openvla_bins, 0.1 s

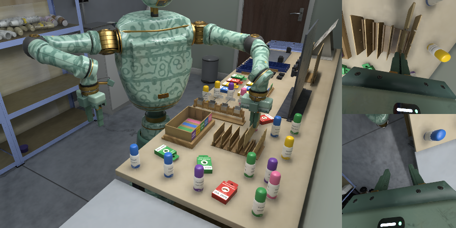R -289 25 1035, 3 88 48, 79 28 -54, 51. L 336 42 1106, 2 88 47, 85 23 -47, 2. Base. Camera 697, -2 -88 -48

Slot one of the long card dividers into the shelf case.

128 128 128 128 128 128 117 120 114 126 128 129 128 0 128 128 128
